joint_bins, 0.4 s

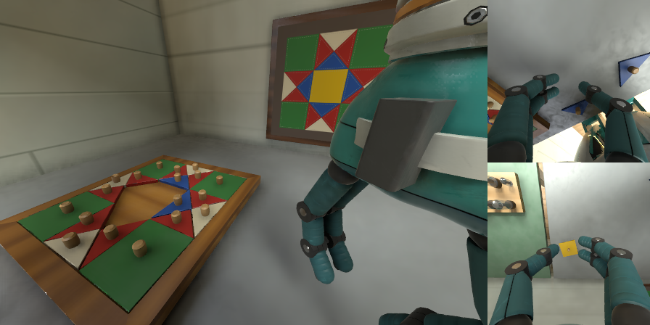R joints 90 114 -51 103 113 -105 -75, 375 -478 303, -1 -1 -100, -5 100 -1, 29, tips 0 -23 146, 12 23 147, -12 22 147. L joints 114 35 -88 128 -93 76 -12, 288 -7 74, 1 0 -100, -65 -76 0, 29, tips 0 24 146, 12 -22 147, -12 -22 147. Torso joints 423. Base. Camera 184 41 209, 82 40 -41, 44 -90 0

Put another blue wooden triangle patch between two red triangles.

128 128 128 128 128 128 128 59 128 128 128 128 128 128 128 128 128 141 62 133 91 133 130 99 60 128 128 128 128 128 128 128 128 128 128 128 128 128
